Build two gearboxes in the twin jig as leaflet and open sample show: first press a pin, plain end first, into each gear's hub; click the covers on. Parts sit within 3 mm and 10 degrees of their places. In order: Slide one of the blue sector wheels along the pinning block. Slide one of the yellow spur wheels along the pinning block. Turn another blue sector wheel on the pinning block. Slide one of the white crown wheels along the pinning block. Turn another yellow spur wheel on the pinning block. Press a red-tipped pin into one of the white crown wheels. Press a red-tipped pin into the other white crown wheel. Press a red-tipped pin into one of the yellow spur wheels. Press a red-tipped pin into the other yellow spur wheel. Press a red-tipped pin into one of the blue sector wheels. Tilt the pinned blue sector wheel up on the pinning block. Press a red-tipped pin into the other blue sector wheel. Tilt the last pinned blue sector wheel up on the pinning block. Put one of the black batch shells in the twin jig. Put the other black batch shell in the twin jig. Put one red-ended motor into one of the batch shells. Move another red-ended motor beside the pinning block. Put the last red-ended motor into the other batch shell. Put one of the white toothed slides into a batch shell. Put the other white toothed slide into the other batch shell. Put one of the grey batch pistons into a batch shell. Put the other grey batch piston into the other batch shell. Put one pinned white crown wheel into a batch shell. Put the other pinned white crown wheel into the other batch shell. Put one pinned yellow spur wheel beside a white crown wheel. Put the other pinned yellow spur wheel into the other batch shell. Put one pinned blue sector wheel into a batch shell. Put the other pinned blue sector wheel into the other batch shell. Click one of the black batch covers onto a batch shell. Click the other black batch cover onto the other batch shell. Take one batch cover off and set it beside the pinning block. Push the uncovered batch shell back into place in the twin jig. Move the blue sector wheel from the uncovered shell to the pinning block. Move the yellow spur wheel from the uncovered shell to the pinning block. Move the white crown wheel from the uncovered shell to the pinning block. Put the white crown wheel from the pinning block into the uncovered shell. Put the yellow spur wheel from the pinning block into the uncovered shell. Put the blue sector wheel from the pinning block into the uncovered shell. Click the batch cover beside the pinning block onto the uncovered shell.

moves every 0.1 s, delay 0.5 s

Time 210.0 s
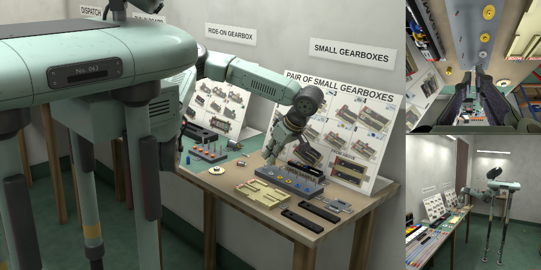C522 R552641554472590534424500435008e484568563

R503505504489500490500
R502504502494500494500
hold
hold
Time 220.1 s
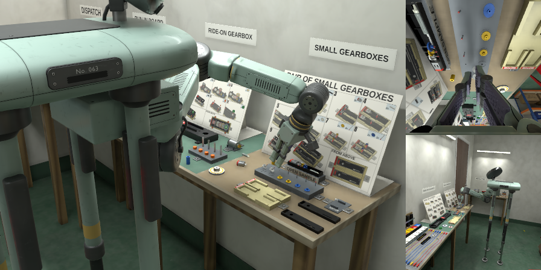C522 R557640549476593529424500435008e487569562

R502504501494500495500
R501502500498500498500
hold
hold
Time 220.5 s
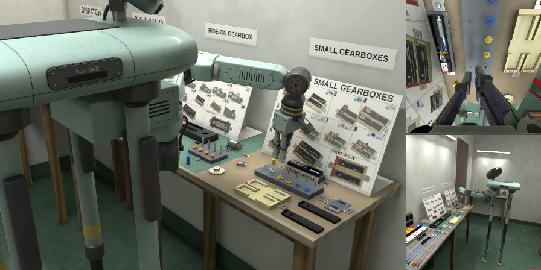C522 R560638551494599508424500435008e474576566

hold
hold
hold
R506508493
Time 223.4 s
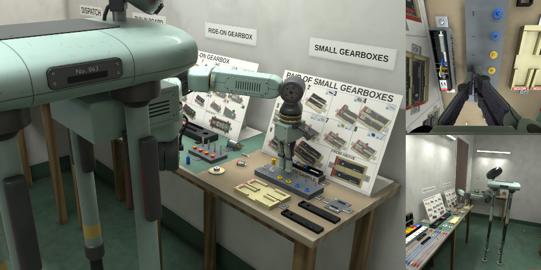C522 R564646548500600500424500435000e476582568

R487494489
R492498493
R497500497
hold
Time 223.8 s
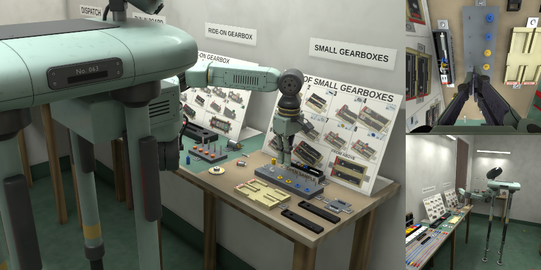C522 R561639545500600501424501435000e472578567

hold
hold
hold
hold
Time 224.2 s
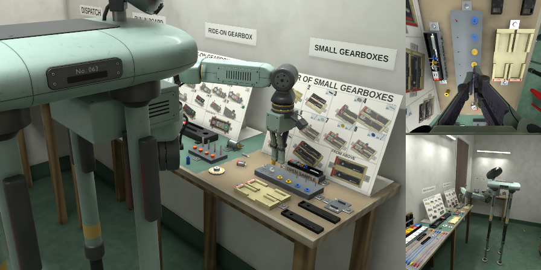C522 R556636541500600500424500435000e469577566

R500507500
R500514500499500499500
R500515500
R500512500
R500508500
R500506500
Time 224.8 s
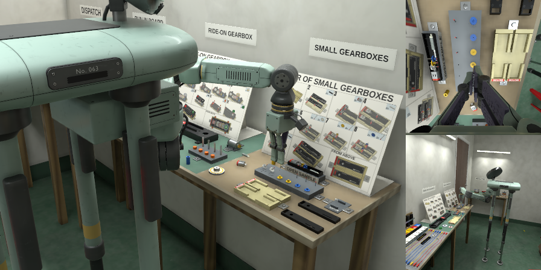C522 R556637541500600500424500435000e469577567

R500504500
hold
hold
hold
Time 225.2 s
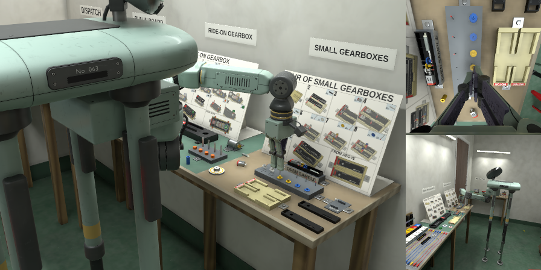C522 R556643541501600499424500435000e469580567

R500501500
R500503500501500501500
R500507500
R500511499
R500511499
R500509500
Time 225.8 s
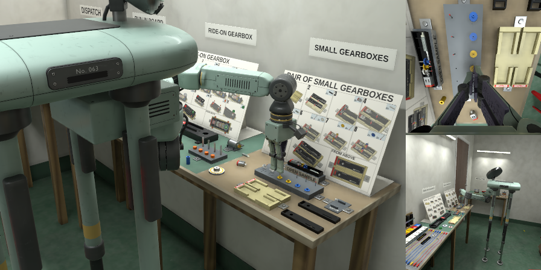C522 R556644541501600499424500435000e469581567

R500507500
hold
hold
R499499500
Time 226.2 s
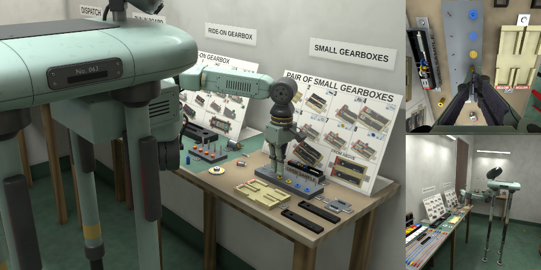C522 R556647541500600500424500435000e470582568

R499493500
R500489500
R500489501501500501500
R502493501507500506500
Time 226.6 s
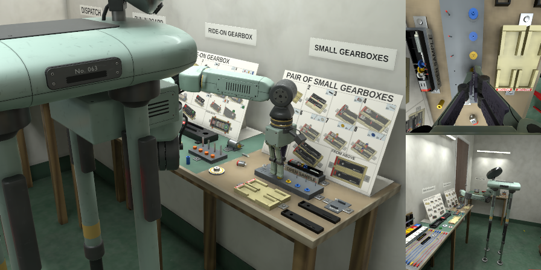C522 R556647541500600500424501435000e470582568

R505496501514500512500
R506498501520500517500
R507500502523500519500
R507502502524500520500
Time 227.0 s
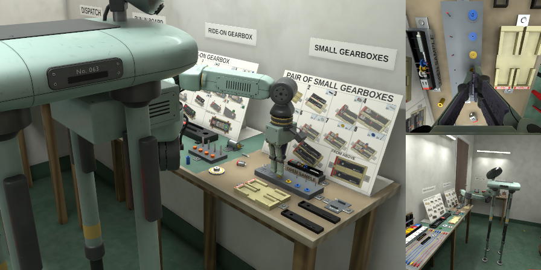C522 R556644541500600500424500435000e470580567

R507503501524500520500
R506504499524500520500
R505506498522500518500
R503505498514501511500
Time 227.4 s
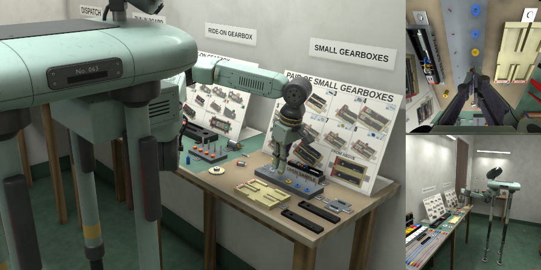C522 R558643542481596521424500435000e490569562

R501504499
hold
R500501500499500500510
R501501500499500500508
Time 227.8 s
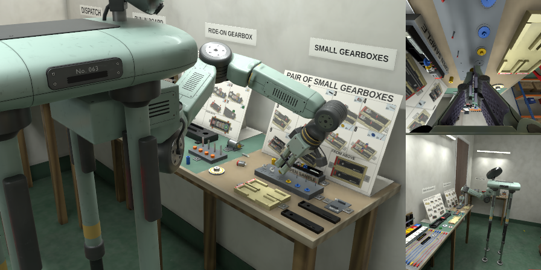C522 R560645542456574551424500435000e516568551

hold
hold
hold
hold
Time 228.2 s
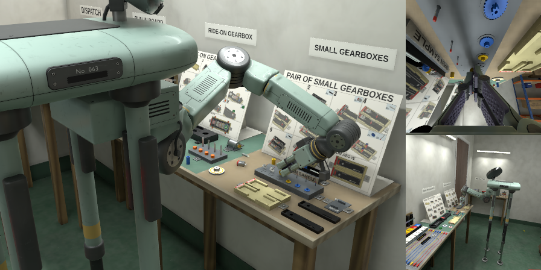C522 R561646541452567557424500436000e519569549

R502495498496500496495
R504491497492500492500
R504489498487500489500
R503491500485500488500
R503491503484499487500
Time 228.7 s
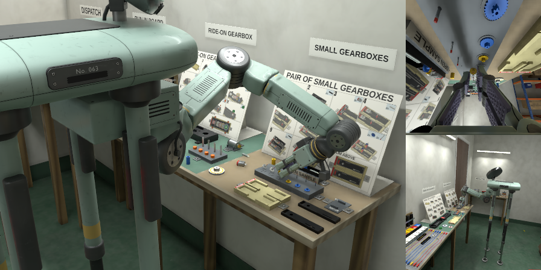C522 R561646541452567557424500436014e519569549

R503491503483500486500
R503492504483500486500e460508519
R504493505483500486500e460513518
R505495507484500486500
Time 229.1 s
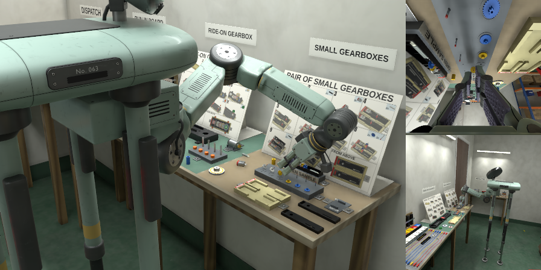C522 R562643541461579547423500436008e509566554

R505497508484500486500
R504501506485500488500
R503505504488500490500
R502504502493500494500
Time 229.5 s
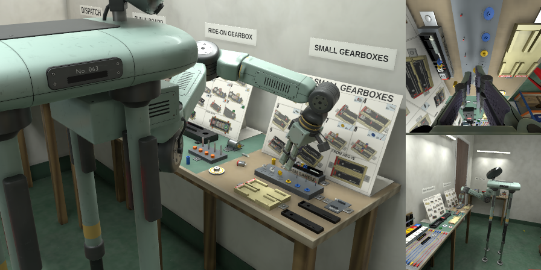C522 R564639542478594526424500435008e493569561

hold
hold
R500501500500500500500
hold
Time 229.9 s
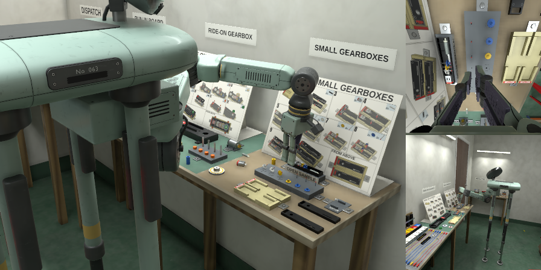C522 R566638545496600504424500435008e480577566

hold
hold
hold
R506508492
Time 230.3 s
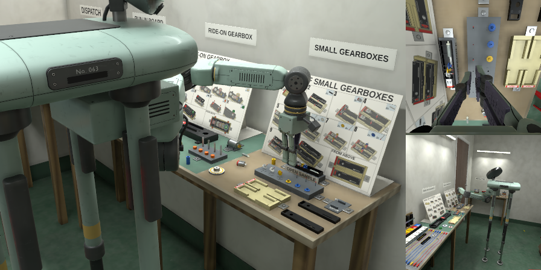C522 R566639545500600500424500435008e478578567

R511515486
R509516489
R504512496
R500508500
R500507500
hold
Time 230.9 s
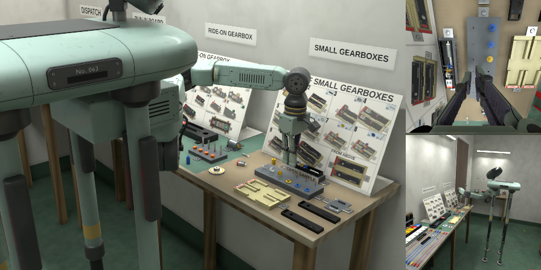C522 R567641543500600500424500435008e481579567

hold
hold
R500500500500500500492
hold
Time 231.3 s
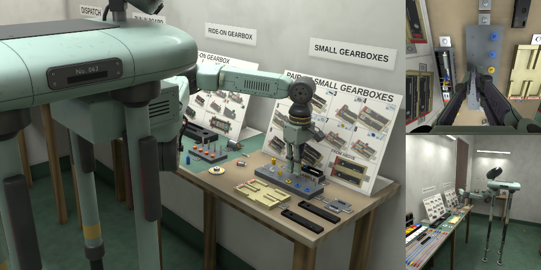C522 R569646541500600500424500435008e483581567

hold
hold
hold
hold
hold
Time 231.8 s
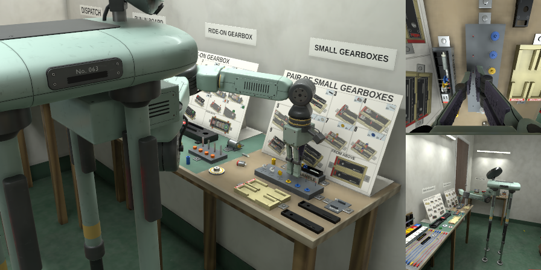C522 R569647541500600500424500435007e483581567

hold
hold
hold
R500493500
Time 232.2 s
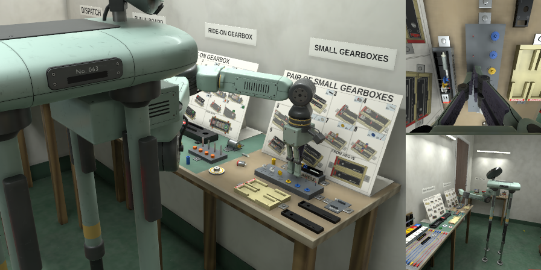C522 R569647541500600500424500435001e483581567

R499487499
R494481496
R489479491
R485482488
R483488486
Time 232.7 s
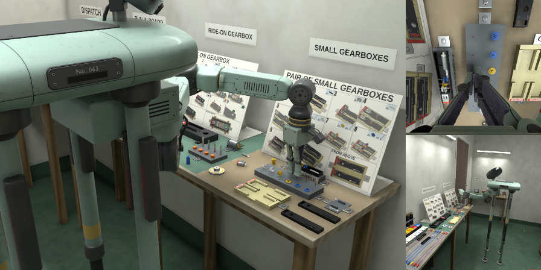C522 R569647541500600500424500435000e483581567

R487495489
R492498493
R497500497
hold
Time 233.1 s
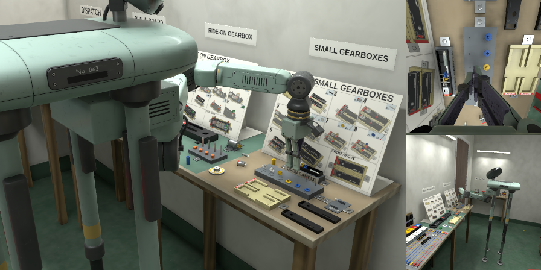C522 R566639539500600500424500435000e479577566

hold
hold
hold
hold
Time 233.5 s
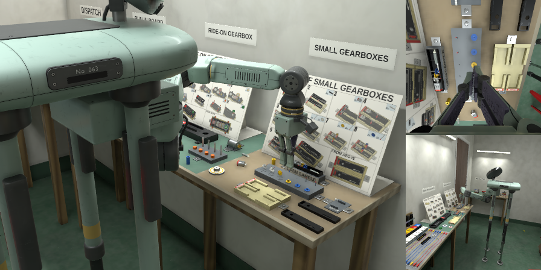C522 R561636535500600500424500435000e477575566

R500508500
R501515500499500501500
R501515500
R500510500
R499507500
R500506500
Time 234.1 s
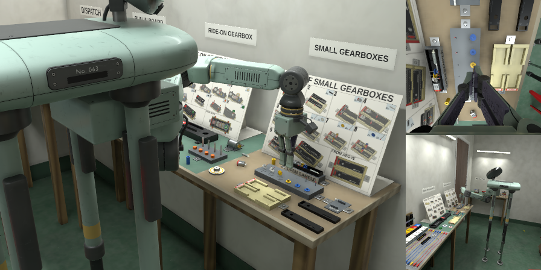C522 R561638535500600500424500435000e477576566

R501504500
hold
hold
R500497499
